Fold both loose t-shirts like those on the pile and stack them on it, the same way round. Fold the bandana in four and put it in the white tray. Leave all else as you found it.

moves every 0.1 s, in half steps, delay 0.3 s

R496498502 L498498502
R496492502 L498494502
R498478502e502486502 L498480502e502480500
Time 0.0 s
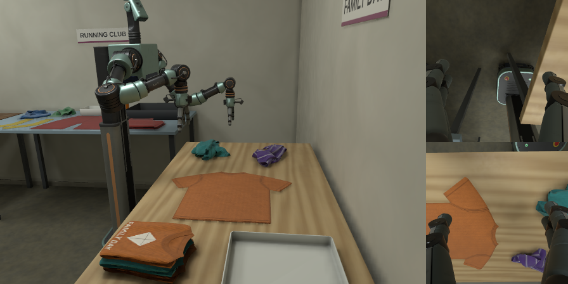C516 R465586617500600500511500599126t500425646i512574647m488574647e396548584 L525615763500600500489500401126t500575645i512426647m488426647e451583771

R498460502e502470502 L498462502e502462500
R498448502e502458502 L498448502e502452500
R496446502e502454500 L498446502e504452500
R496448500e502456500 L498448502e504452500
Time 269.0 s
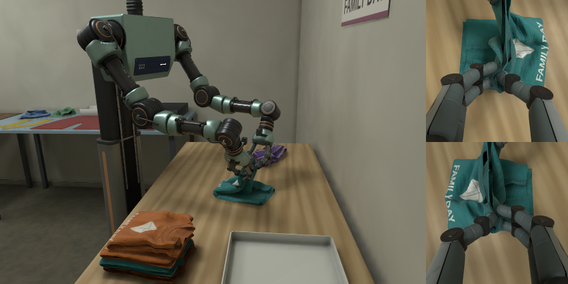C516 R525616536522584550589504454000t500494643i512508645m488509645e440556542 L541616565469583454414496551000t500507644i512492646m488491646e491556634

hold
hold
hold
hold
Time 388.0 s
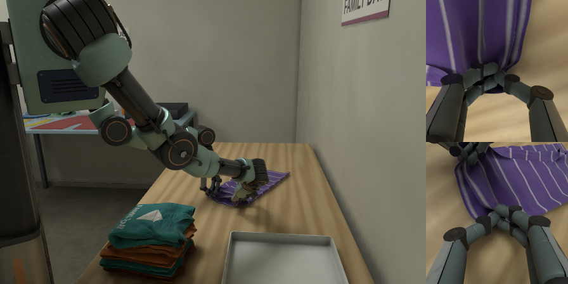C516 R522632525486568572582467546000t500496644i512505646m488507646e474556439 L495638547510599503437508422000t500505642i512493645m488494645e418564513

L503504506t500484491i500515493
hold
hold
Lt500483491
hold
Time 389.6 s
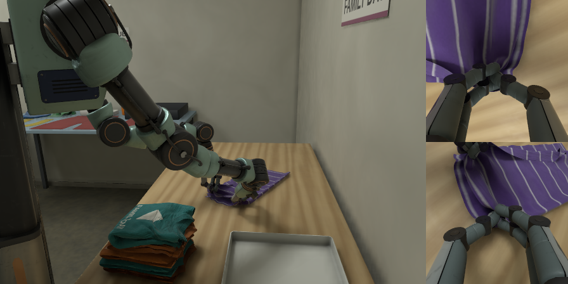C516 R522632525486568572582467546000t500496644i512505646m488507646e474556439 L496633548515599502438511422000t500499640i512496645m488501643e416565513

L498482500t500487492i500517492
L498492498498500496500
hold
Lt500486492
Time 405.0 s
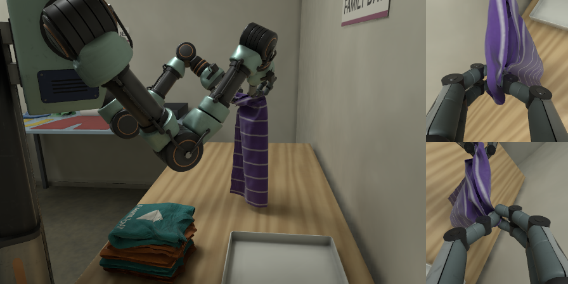C516 R537533504515562577572439534000t500495644i512505646m488507646e478555436 L520544535573563474432561459000t500503642i512493645m488493645e427559519

R498498500
hold
hold
hold
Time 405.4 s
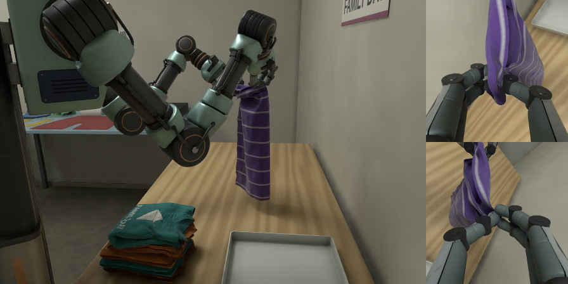C516 R537527502517561577570437534000t500495644i512505646m488507646e481553436 L521538533574561472433563461000t500503642i512493645m488493645e429558520

R498500500 L496498500
hold
hold
hold
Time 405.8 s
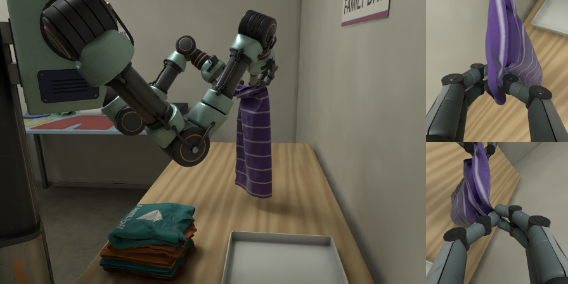C516 R537527503517561577570437534000t500495644i512505646m488507646e481553436 L521538533574561472433563461000t500503642i512493645m488493645e429558520

hold
hold
hold
hold
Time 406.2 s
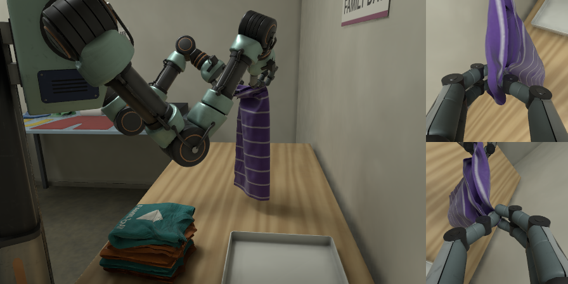C516 R538528503517561577570437534000t500495644i512505646m488507646e481553436 L521538533574561472433563461000t500503642i512493645m488493645e429558520

hold
hold
hold
hold
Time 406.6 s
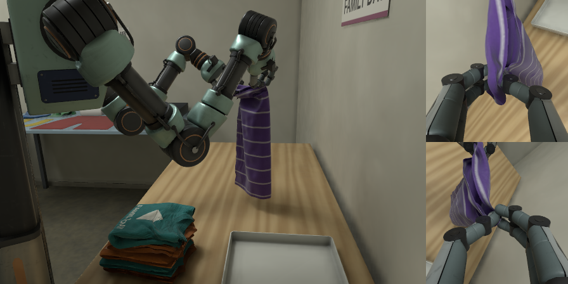C516 R538528503517561577570437534000t500495644i512505646m488507646e481553436 L521538533574561472433563461000t500503642i512493645m488493645e429558520

hold
hold
hold
hold
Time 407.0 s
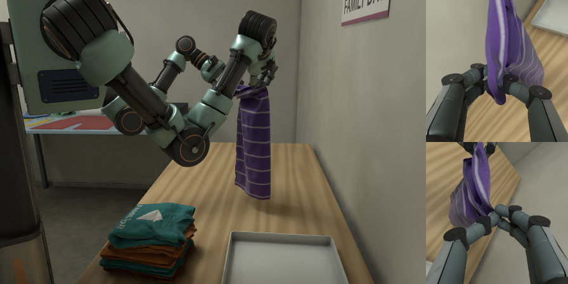C516 R538528503517561577570437534000t500495644i512505646m488507646e481553436 L521538533574561472433563461000t500503642i512493645m488493645e429558520

R521498510 L523498513
R534498518 L534498520
R492500495 L492500497
R447500472 L447500470
R481496490 L481496488
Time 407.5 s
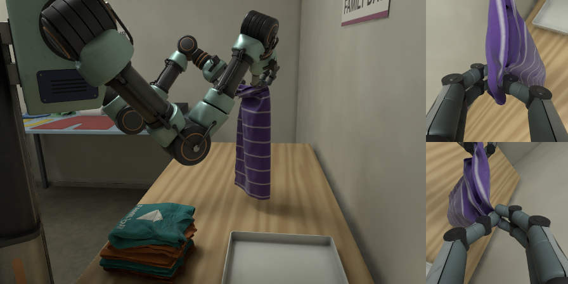C516 R540528504517561577570437534000t500495644i512505646m488507646e482553437 L524538535574561472433563461000t500503642i512493645m488493645e430557521

R540492522500500498500t500510495i500491496m500489496 L540492520
R517498510t500508496i500493497m500491497 L517500510
R460504480t500509495i500492496m500490496 L460506482
R470500483t500508496i500493497m500491496 L469500485
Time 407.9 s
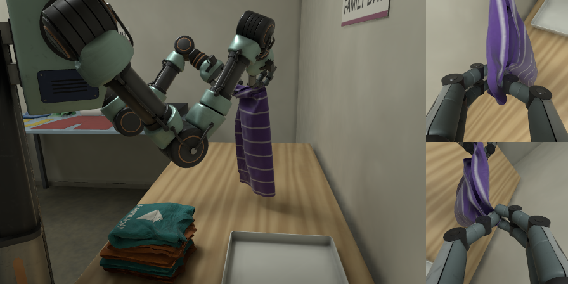C516 R538527503518561577570437533000t500495644i512505646m488507646e481554436 L521537533574561472433563461000t500503642i512493645m488493645e429558520

R517492510t500510495i500492497m500490496 L519490510
R523496511t500509496i500493497m500491496 L523494513
R496502498 L494502497
R483500490 L481502490
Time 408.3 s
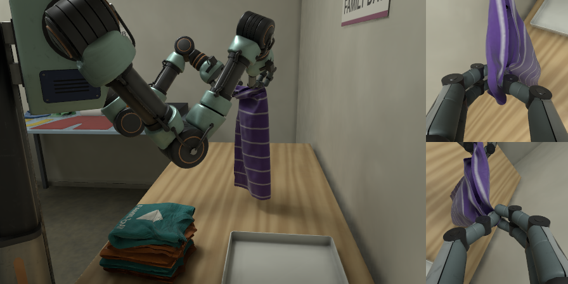C516 R536528502518561577570437534000t500495644i512505646m488507646e480554437 L520539533574561472433563460000t500503642i512493645m488493645e428559519

hold
R490496495
hold
hold
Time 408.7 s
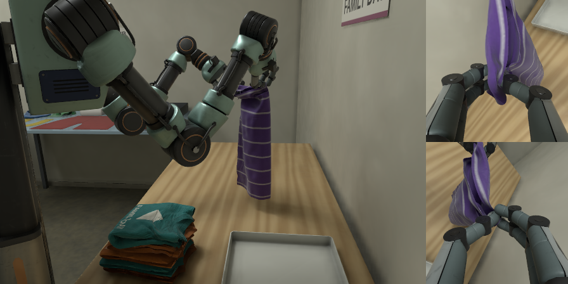C516 R538528503518561577570437534000t500495644i512505646m488507646e481553437 L521538534574561472433563461000t500503642i512493645m488493645e429558520

L500498500
hold
hold
R496496498
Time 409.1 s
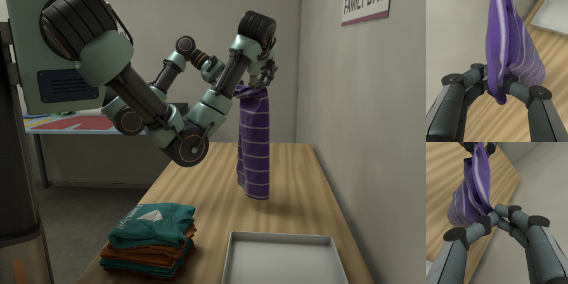C516 R537528503518561577570437534000t500495644i512505646m488507646e481554436 L521538534574561472433563461000t500503642i512493645m488493645e429558520

R496496498 L496496496
hold
hold
L498498500
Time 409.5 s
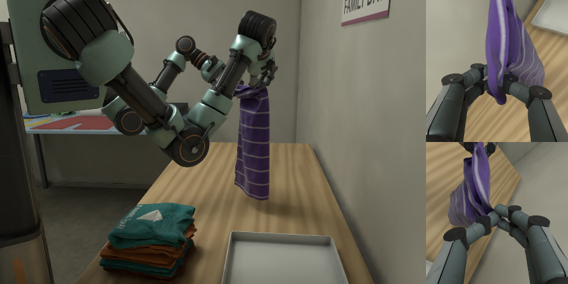C516 R537528502518561577570437534000t500495644i512505646m488507646e481553436 L521538533574561472433563461000t500503642i512493645m488493645e429558520

hold
hold
hold
hold
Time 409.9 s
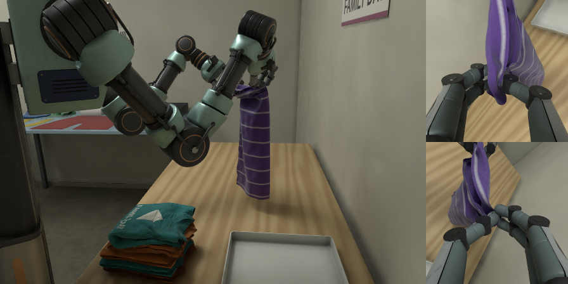C516 R538528502518561577570437534000t500495644i512505646m488507646e481553436 L521538533574561472433563461000t500503642i512493645m488493645e429558520

hold
hold
hold
hold
hold
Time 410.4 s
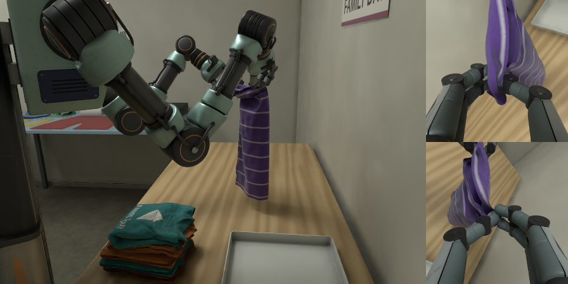C516 R537528502518561577570437534000t500495644i512505646m488507646e481553436 L521538533574561472433563461000t500503642i512493645m488493645e429558520

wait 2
B499500497
B497500488
B494501475
B491502461
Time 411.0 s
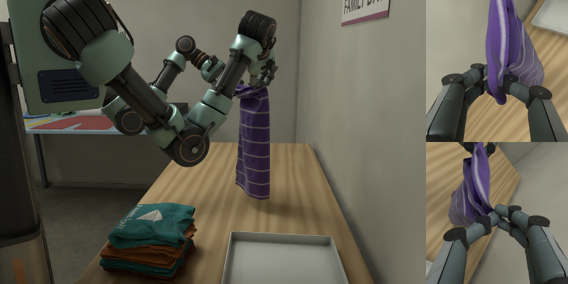C516 R537528502518561577570437534000t500495644i512505646m488507646e481553436 L521538533574561472433563461000t500503642i512493645m488493645e429558520

B488502449
R494496495 B486502440
B484502432
B482503426
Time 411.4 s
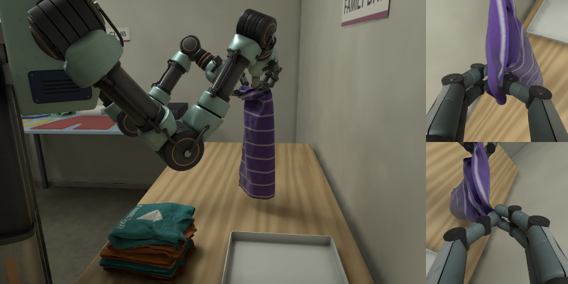C516 R539528490524561575573437528000t500495644i512505646m488506646e478553430 L525538522571561466430563466000t500503642i512494645m488493645e432558517

B482503423
B481504421
B482503424
B482503426
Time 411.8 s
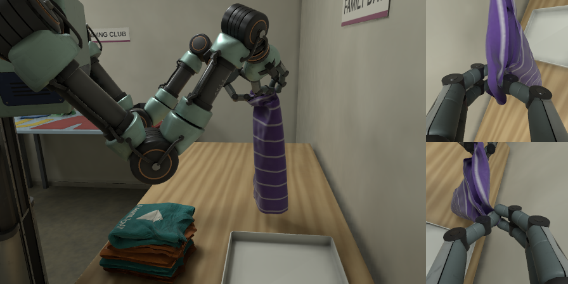C516 R537528459539561569577437513000t500495644i512505646m488506646e467553414 L531538493563561452425563481000t500503642i512494645m488493645e438558508

B485503433
B487502444
B489502453
B492501467
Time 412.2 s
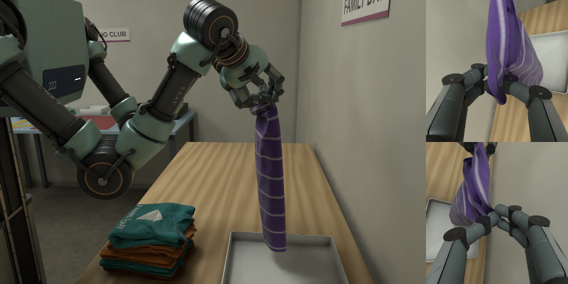C516 R529527426553561559577437496000t500495644i512505646m488506646e450553397 L529538461551561440422563498000t500503642i512494645m488493645e443558496

B495501479
hold
hold
hold
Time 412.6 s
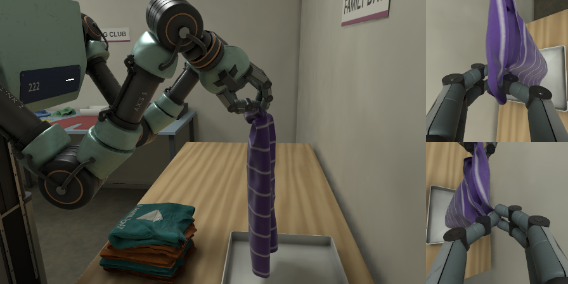C516 R521527409560561552576437486000t500495644i512505646m488506646e438553389 L526538444543561434423563508000t500503642i512494645m488493645e444558488

hold
hold
hold
hold
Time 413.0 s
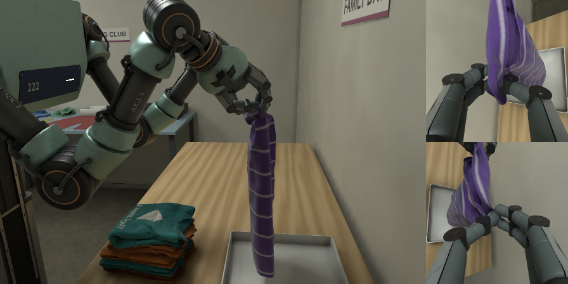C516 R521528409560561552576437486000t500495644i512505646m488506646e436553389 L526538443543561433423563508000t500503642i512494645m488493645e444558487

hold
hold
hold
hold
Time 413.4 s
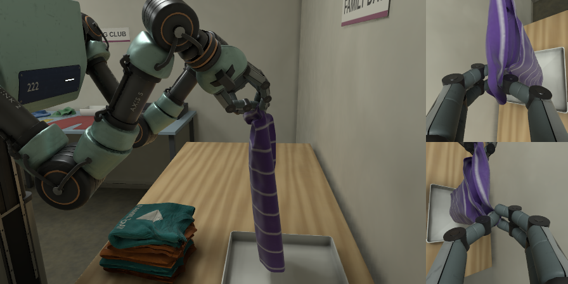C516 R521527409560561552576437486000t500495644i512505646m488506646e436553389 L526538443543561433423563508000t500503642i512494645m488493645e444558487

hold
hold
hold
hold
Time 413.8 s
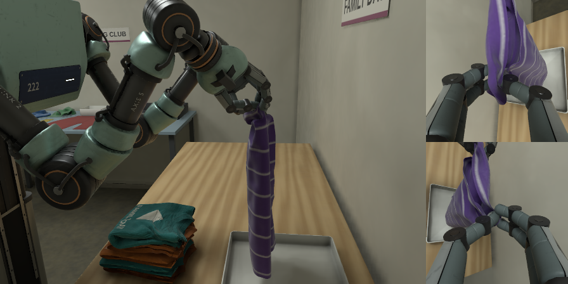C516 R521528409560561552576437486000t500495644i512505646m488506646e436553389 L526538443543561433423563508000t500503642i512494645m488493645e444558487

hold
hold
hold
hold
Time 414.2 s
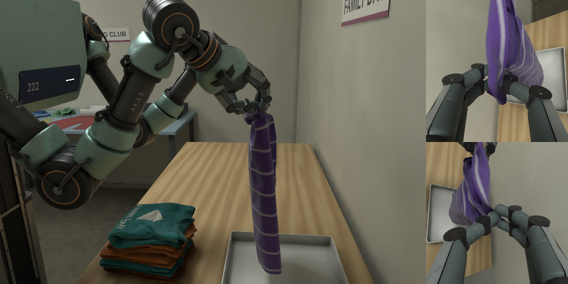C516 R521528409560561552576437486000t500495644i512505646m488506646e436553389 L526538443543561433423563508000t500503642i512494645m488493645e444558487

hold
hold
hold
hold
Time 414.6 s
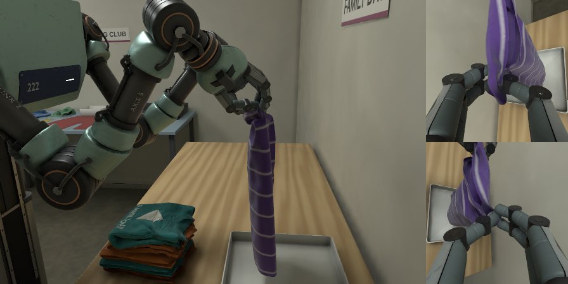C516 R521528409560561552576437486000t500495644i512505646m488506646e436553389 L526538443543561433423563508000t500503642i512494645m488493645e444558487

hold
hold
hold
hold
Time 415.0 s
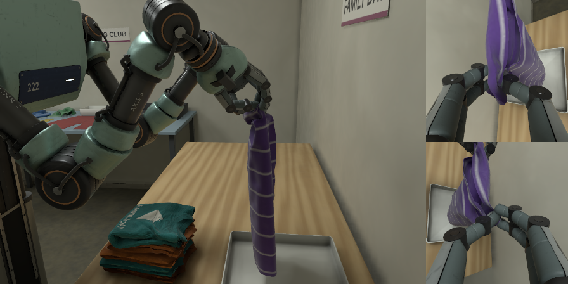C516 R521528409560561552576437486000t500495644i512505646m488506646e436553389 L526538443543561433423563508000t500503642i512494645m488493645e444558487

hold
hold
hold
hold
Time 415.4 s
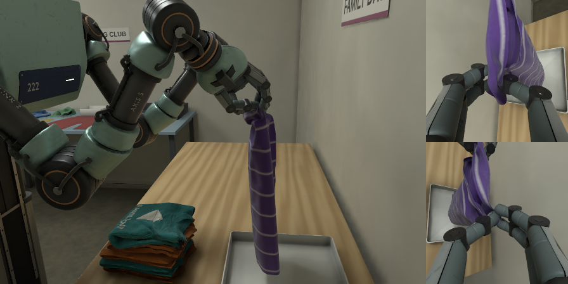C516 R521528409560561552576437486000t500495644i512505646m488506646e436553389 L526538443543561433423563508000t500503642i512494645m488493645e444558487

hold
hold
R496498502 L496498502
R483502504 L483502504
